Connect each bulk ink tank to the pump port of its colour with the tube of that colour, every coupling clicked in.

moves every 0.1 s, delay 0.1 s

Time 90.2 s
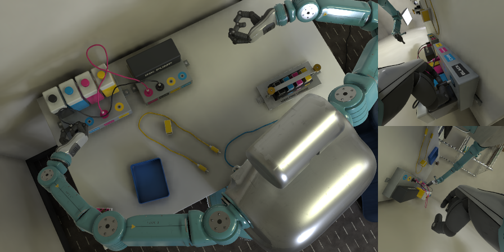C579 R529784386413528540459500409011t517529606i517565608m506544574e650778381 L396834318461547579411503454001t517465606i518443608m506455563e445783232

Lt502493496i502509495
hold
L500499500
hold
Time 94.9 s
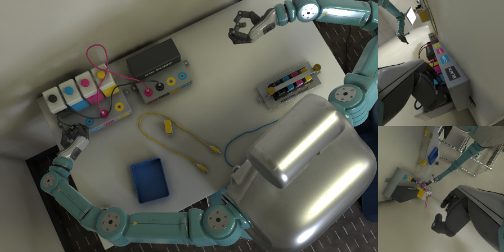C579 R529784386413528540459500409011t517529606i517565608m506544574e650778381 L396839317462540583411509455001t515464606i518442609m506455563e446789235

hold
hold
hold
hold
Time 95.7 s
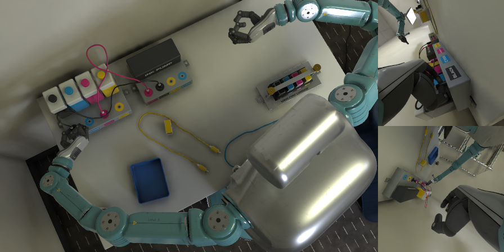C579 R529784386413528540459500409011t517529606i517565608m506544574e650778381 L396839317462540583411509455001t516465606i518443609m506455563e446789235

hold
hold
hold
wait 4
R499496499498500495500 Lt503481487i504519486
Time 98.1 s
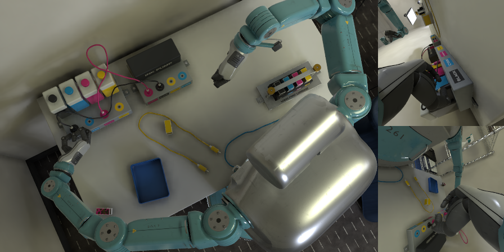C579 R520790345475596510450496413011t517529606i517565608m506544574e600770393 L399835311461540583411509455010t518471606i517435608m506456574e446785225

R490530466491501484500 L502472483501500501500
R491533466491501484500 L498469481501501501500
R491535467491501485500 L494467478501501501500
R491539468491501485500 L490466475
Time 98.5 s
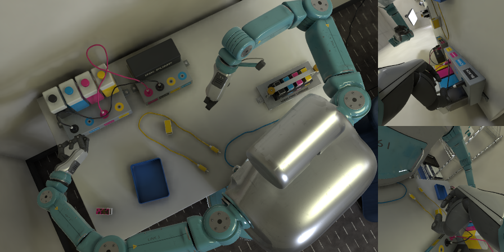C579 R517805330499600497448497415011t517529606i517565608m506544574e585776390 L398822302461538584411508455010t518471606i517435608m506456574e448779215

R491541469491501485500 L487467472
R491542470491501485500 L484468471
R491543471492501485500 L483469472
R492543474492501485500 L482471473
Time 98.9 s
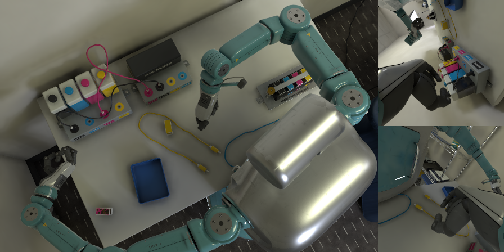C579 R513823316522596484446498416011t517529606i517565608m506544574e574787383 L391808290461538584411508455010t518471606i517435608m506456574e449774211

R493542477492501485500 L482474474
R494540480492501486500 L483477476499500499500
R494537483493501487500 L485481479
R496530488494501490500 L492489488499499499500
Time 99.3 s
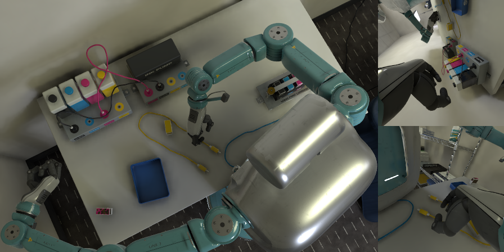C579 R511840307542586472445500416011t517529606i517565608m506544574e566798374 L384798280462540583411509455010t518471606i517435608m506456574e447772215

R498523493496501494500 L497496497
R499516496498501497500 L500499500500500500500
R499510498
R499505499500500499500
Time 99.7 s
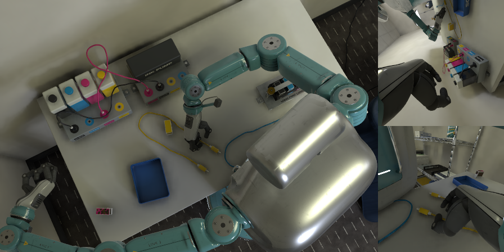C579 R511847304547582468444500417011t517529606i517565608m506544574e564803370 L383797279461540583411509455010t518471606i517435608m507456574e447772216

L500501500
hold
R500500500
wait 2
R508502494500499500500
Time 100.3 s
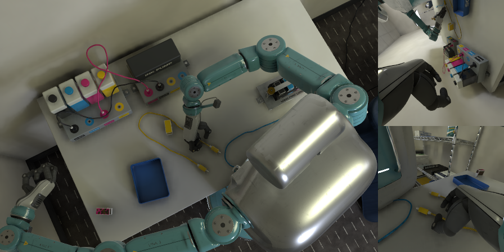C579 R511847304548582468444500417011t517529606i517565608m506544574e564803369 L383797279461540583411509455010t518471606i517435608m507456574e447772216

R516504489500498500500
R518507487500498500500
R516510488499498500500
R512511492
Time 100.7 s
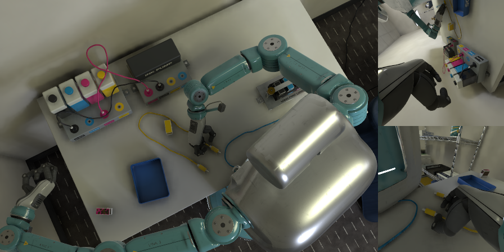C579 R517850300548582469446500416011t517529606i517565608m506544574e567805370 L383797279461540583411509455010t518471606i517435608m507456574e447772216

R508511495
R505510497
R502508499
hold
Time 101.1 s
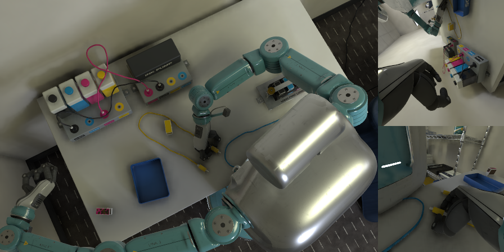C579 R520854297549582469447499415011t517529606i518565607m506544574e568807370 L383797279461540583411509455010t518471606i517435608m507456574e447772216

Rt500500501
hold
hold
Rt499499501
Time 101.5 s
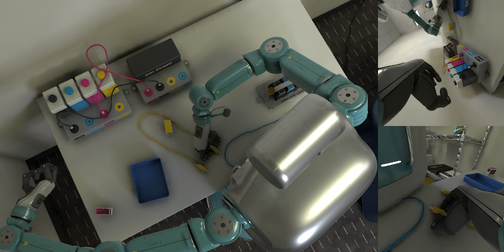C579 R520854297548582469447499415010t518529606i518565607m506544574e568807370 L383797279461540583411509455010t518471606i517435608m507456574e447772216

hold
R501503500t499504501i500496501
R501500500
Ri500495500
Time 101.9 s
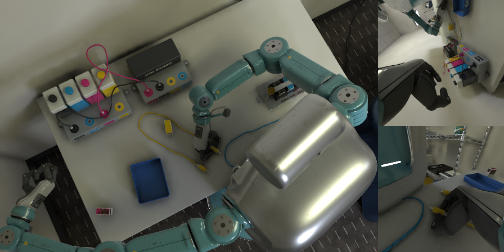C579 R520854297549582469447499415007t518531607i518562608m506544574e568807370 L383797279461540583411509455010t518471606i517435608m507456574e447772216

R500500500t500503500i501495500
Ri501495500
Rt500498500i500499500
Rt500505496i501494496m500500498
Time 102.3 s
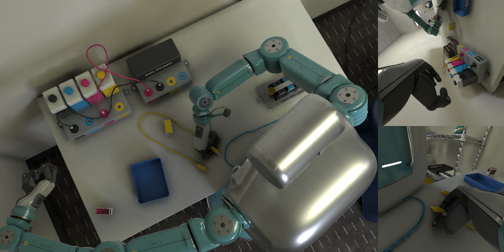C579 R520854297549582469447500415004t518532607i518559609m506544574e568807370 L383797279461540583411509455010t518471606i517435608m507456574e447772216

Rt501512493i502488492m500500497
Rt501511494i502490494m500500497
Rm500500497
Rt501510495i502490494m500500497
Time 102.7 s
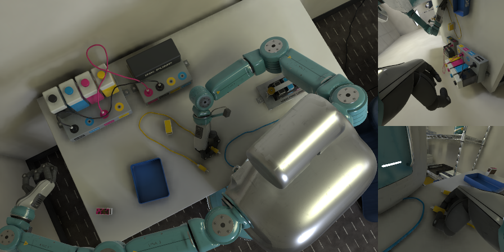C579 R520854297549582469447500415002t518534605i519558607m506544571e568807370 L383797279461540583411509455010t518471606i517435608m507456574e447772216

Rt501506498i502493496m500500497
Rt501505498i501494496m500500497
Rm500500497
Rm500500497
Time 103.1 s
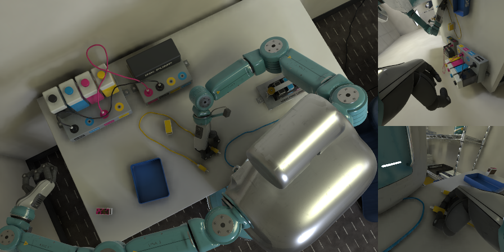C579 R520854297549582469447500415002t518535605i518558607m506544567e568807370 L383797279461540583411509455010t518471606i517435608m507456574e447772216

hold
Rm500500497
R499492502501500501500t501507497i502491496
R497478505501500503500
R495468509501501507500m500501499
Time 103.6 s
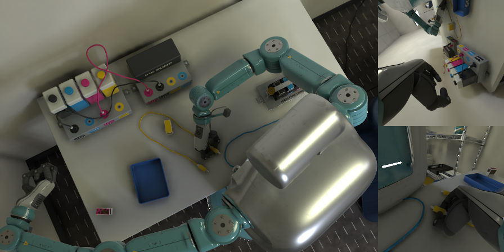C579 R520851298548583470447500415002t518535605i519558607m506544564e568805371 L383797279461540583411509455010t518471606i517435608m507456574e447772216

R493466513502502512500
R491465517504502515500
R489465520505501516500
R486466522505501517500
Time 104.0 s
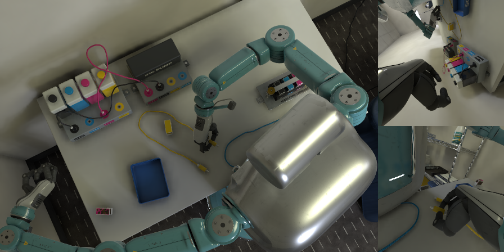C579 R516836304531591473446494416002t518535605i519558608m506545563e572796379 L383797279461540583411509455010t518471606i517435608m507456574e447772216

R485468524505502517500
R485469525506501518500
R485471526506501518500
R484474526507501517500
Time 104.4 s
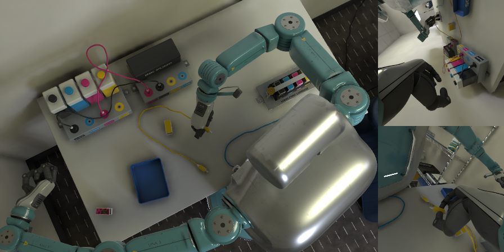C579 R508823315505598481447487416002t518535605i519558608m506545563e577788384 L383797279461540583411509455010t518471606i517435608m507456574e447772216

R483476527507501517500
R483478527508500517500
R483481527509500516500
R483483526509500516500
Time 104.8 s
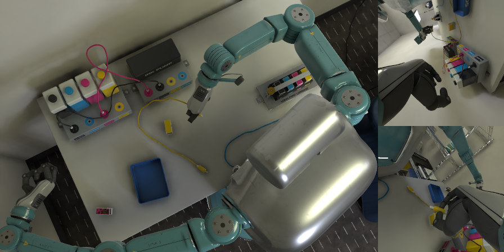C579 R500813327480598492450483415002t518535605i519558608m506545563e581783387 L383797279461540583411509455010t518471606i517435608m507456574e447772216

R484486526509500516500
R484490526509500516500
R484493525510500516500
R484497524510500516500
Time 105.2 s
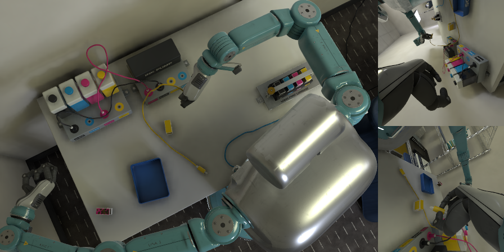C579 R492807339458590505454484413002t518535605i519558608m506545563e585783389 L383797279461540583411509455010t518471606i517435608m507456574e447772216

R485501524511500516500
R486506522511500515500
R487511521511500515500
R488518519512500515500
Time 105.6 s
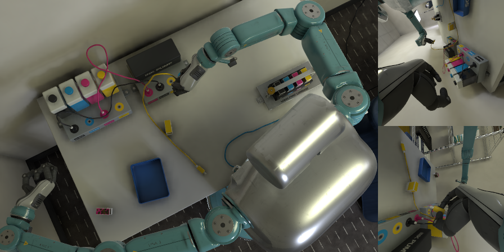C579 R485808350439577519457488410002t518535605i519558608m506545563e589787389 L383797279461540583411509455010t518471606i517435608m507456574e447772216

R489524517512500514500e510516498
R490531515511499513500t502507498i501491495e509519497
R492538512511499512500e509525494
R495539507508500509500e508525492
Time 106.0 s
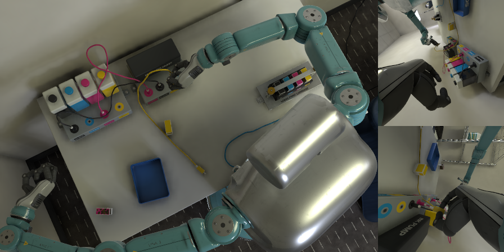C579 R480818357425558530460495408002t518534606i519558608m506545563e592795387 L383797279461540583411509455010t518471606i517435608m507456574e447772216

R498533503504500505500t501508497i501490494e505518493
R500524501t501507497i501491494e502511496
R500516501i502491495e501507497
R499508501e500503498
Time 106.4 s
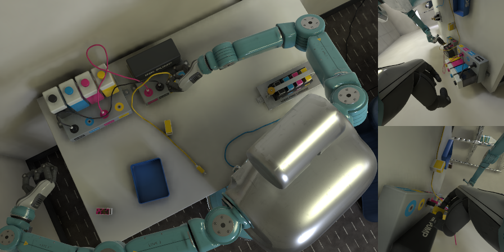C579 R479831359421552533460498408002t518534606i518557607m506545563e594801385 L383797279461540583411509455010t518471606i517435608m507456574e447772216

R500504500e499501499
hold
hold
hold
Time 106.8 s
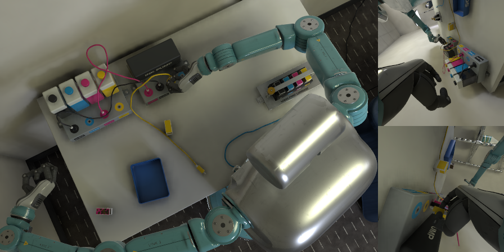C579 R479833359421552533460498408002t518534606i519557608m506545563e594801385 L383797279461540583411509455010t518471606i517435608m507456574e447772216

hold
hold
R500500500501500502500
R500501500502500504500
R500503500502500504500
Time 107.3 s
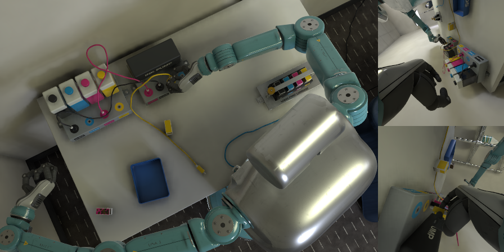C579 R479833359420549534460498408002t518534606i519557608m506545563e594803385 L383797279461540583411509455010t518471606i517435608m507456574e447772216

R500504500
R500505500
R500505500
R500504500
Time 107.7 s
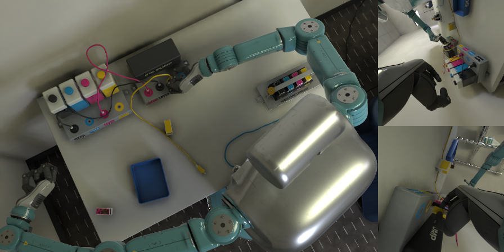C579 R479835359419547534460499408002t518534606i519557608m506545563e595804384 L383797279461540583411509455010t518471606i517435608m507456574e447772216

R501502501
R501502500
R501502500
R500504500
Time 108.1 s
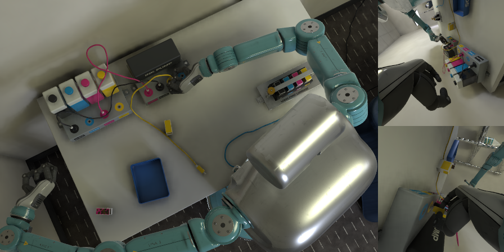C579 R479835359419547534460498408002t518534606i519557608m506545563e595804384 L383797279461540583411509455010t518471606i517435608m507456574e447772216

R500505500t502509497i501489493
R500505500t503511496i502487492
Rt503513495i503486491
Rt504515493i504485489
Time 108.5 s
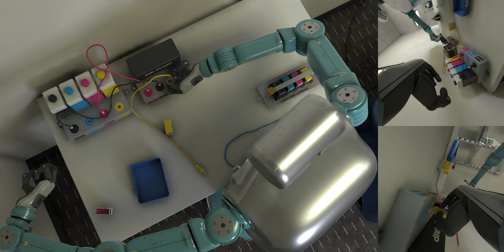C579 R479836359419547534461498408002t518534606i519557608m506545563e595805384 L383797279461540583411509455010t518471606i517435608m507456574e447772216

Rt504517492i504483488
R500504501t504521489i505480485
R500506501499500500500t505524486i506477482
R501509501t505524485i506477481
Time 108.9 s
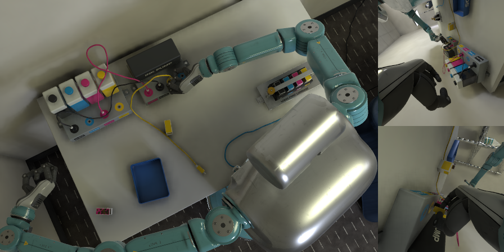C579 R479836359418547534461498408001t517535606i518557607m506545563e595805384 L383797279461540583411509455010t518471606i517435608m507456574e447772216

R501511501499501500500t505525484i506476480
R501512501499501500500
R502515501499500499500
R502517502499500499500
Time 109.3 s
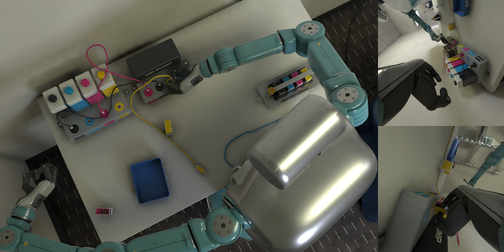C579 R479837359418546533460496408001t516535605i518558608m506545563e596806383 L384797278461540583411509455010t518471606i517435608m507456574e447772216

R502518502t505525483i506475482e500499501
R502519502499500498500e499500501
R503517502e500501499
Re500503498
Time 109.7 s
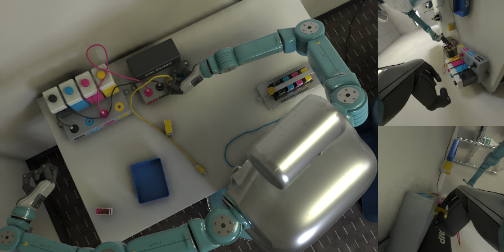C579 R479839359417546532461494408000t514536605i518558608m506545563e595805384 L384797278461540583411509454010t518471606i517435608m507456574e447772216

hold
hold
R502509501
R502504501
R501500501
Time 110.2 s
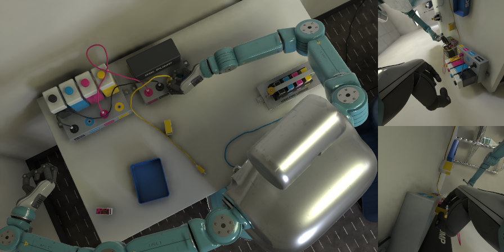C579 R479839359418547532461494408000t514536605i518558608m506545563e596805384 L383797278461540583411509455010t518471606i517435608m507456574e447772216

R501497501
R501497501
hold
hold
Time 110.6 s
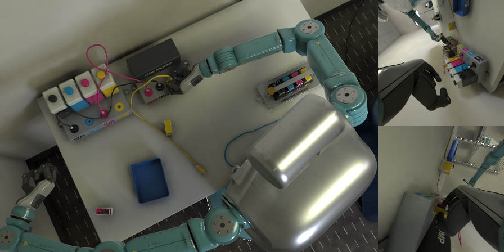C579 R479838359418548533460495408000t516536606i518558609m506545563e596805384 L383797279461540583411509455010t518471606i517435608m507456574e447772216

R500500500500500500500
hold
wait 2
Rt503516490i504483489 L501495501497501495500
Rt501503499i501496499 L503489501494502491500
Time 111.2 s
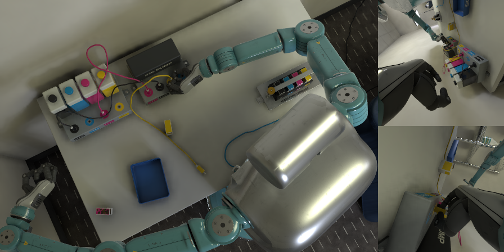C579 R479838359418548533460495408000t516536606i518557609m506545563e596805384 L384797279463542583411511455010t518471606i517435608m507456574e446771217

Rt500499500i500501500 L507484502491503489500
Rt500498500 L511481502489503487500
Ri499502499 L516478503488503487500
Rt500497500i499502500 L520476503488503487500
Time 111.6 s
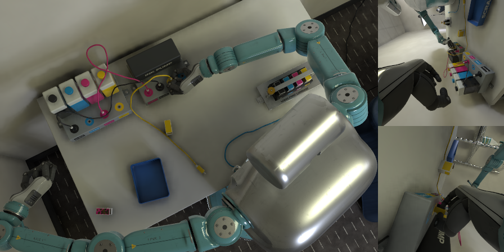C579 R479838359418548533460495408004t515534606i518560609m506545563e596805384 L389789279475560576412519456010t518471606i517435608m507456574e445765222

Rt500493501i499507499m500499503 L525474503487503487500
R500500500t501493501i499507499m500500506 L529474504487502487500
Rt502497500i500504499m500500506 L532474505486502487500
Rm500500506 L535476505486502487500
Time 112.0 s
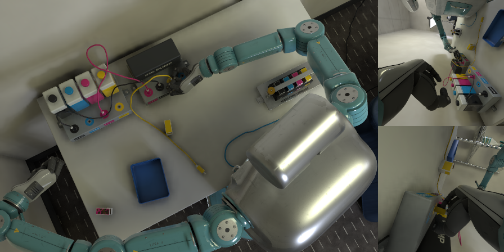C579 R479838359418548533460495408014t516527607i517567608m506545568e596805384 L401779280490577563415527454010t518471606i517435608m506456574e447759218

Ri500499500m500499505 L538479506486502488500
R501500500t501501500m500499505 L540482505485502488500
R505498499i500499500 L543486506484502489500
R510496498 L545491507484501489500
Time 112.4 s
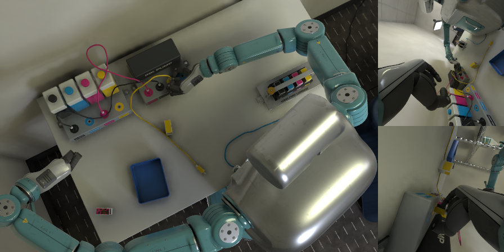C579 R480838359418548533460495408011t517528607i517566608m506543574e596805384 L419771282506590543419529450010t518471606i517435608m507456574e449756214

R516492495 L548498507484500489500
R519487493 L549505506484501490500e504498491
R517478493501500501500 L550513506484501491500
R513470493 L549519507485500492500
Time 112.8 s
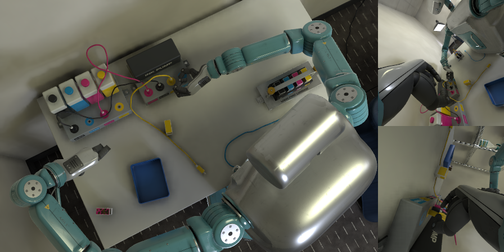C579 R487832356418547533460495408011t518528607i518565608m506543574e603807384 L441773283518596520422527443010t518471606i517435608m507456574e450755210

R510463492500500500500e505490505 L547526507486500493500
R509460491e501486507 L544531506486500493500
R508459491e498486507 L542535506487500494500
R507460491e495487506 L539538506488500495500
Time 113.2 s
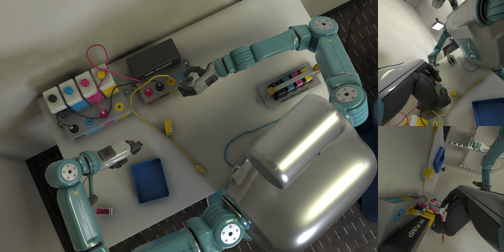C579 R491815353418547533460495408011t518528607i518565608m506543574e604802386 L460786285527596500424521438010t518471606i517435608m507456574e450758208

R506462490e493486506 L537540505489499495500
R504467491e492486505 L535541505490499496500
R502480495 L534542505490499496500
L532544505490500497500
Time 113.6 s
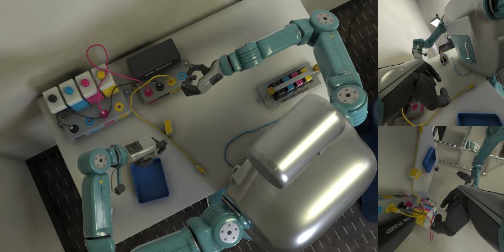C579 R493802350418547533460495408011t518528607i518565608m506543574e602798388 L474801286531594486426515435010t518471606i517435608m507456574e450760209

R500500500 L530545504491500497500
L529546504491499497500
L528546504491499498500
L526545504491499498500e493509529
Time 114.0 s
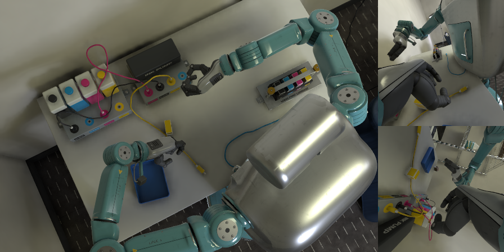C579 R493802349418547533460495408011t518528607i518565608m506543574e602797388 L489823288536589471427507432010t518471606i517435608m507456574e446764220

L524544503491499498500e493508530
L521542503492499498500e495513531
L515536503494499498500e497515524
L510528502496499499500
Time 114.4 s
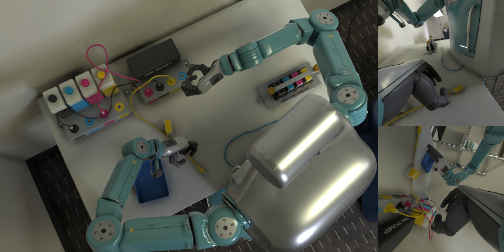C579 R493802350418547533460495408011t518528607i518565608m506543574e602797388 L498840289539583461427501431010t518471606i517435608m507456574e444769232

L506519500
L503511501499500500500
L502505500
L501503500
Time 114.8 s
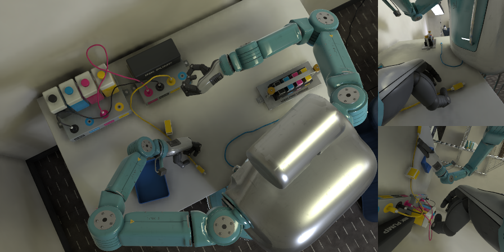C579 R493802349418547533460495408011t518528607i518565608m506543574e602797388 L500846289539582459428500431010t518471606i517435608m506456574e444772236

hold
hold
hold
L506501493500498500500
L511504486499496500500
